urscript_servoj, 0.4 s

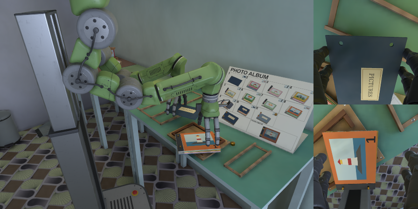R joints 10 -30 79 55 131 132 -134, 449 -260 106, 0 0 -100, -25 -97 0, 126, tips 18 -74 147, 18 74 147, -18 74 146, -18 -74 147. L joints -23 -4 28 89 118 153 1, 429 40 74, -3 -2 -100, 75 66 -3, 120, tips 18 68 147, 18 -68 147, -18 -68 147, -18 68 147. Torso joints 796. Base. Camera 68 -895 611, 23 86 -46, 96 -28 -5
servoj([0.1667, -0.5174, 1.3832, 0.9645, 2.2926, 2.3092, -2.3359]) # right
rq_move(0) # right
set_thumb([0.018, -0.074, 0.147]) # right
set_index([0.018, 0.074, 0.147]) # right
set_middle([-0.018, 0.074, 0.146]) # right
set_ring([-0.018, -0.074, 0.147]) # right
servoj([-0.4056, -0.0647, 0.4906, 1.5570, 2.0552, 2.6652, 0.0171]) # left
rq_move(12) # left
set_thumb([0.018, 0.068, 0.147]) # left
set_index([0.018, -0.068, 0.147]) # left
set_middle([-0.018, -0.068, 0.147]) # left
set_ring([-0.018, 0.068, 0.147]) # left
set_torso([0.796])
set_base([0.000, 0.000, 0.0000])

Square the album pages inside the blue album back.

servoj([0.0770, -0.4933, 1.2911, 0.9910, 2.3372, 2.2409, -2.2094]) # right
set_index([0.018, 0.074, 0.146]) # right
set_ring([-0.018, -0.074, 0.146]) # right
servoj([-0.2315, -0.2810, 0.6195, 1.6409, 2.0600, 2.6229, -0.4327]) # left
rq_move(43) # left
set_thumb([0.018, 0.057, 0.150]) # left
set_index([0.018, -0.050, 0.151]) # left
set_middle([-0.018, -0.050, 0.151]) # left
set_ring([-0.018, 0.050, 0.151]) # left
set_base([0.000, 0.000, 0.0003])
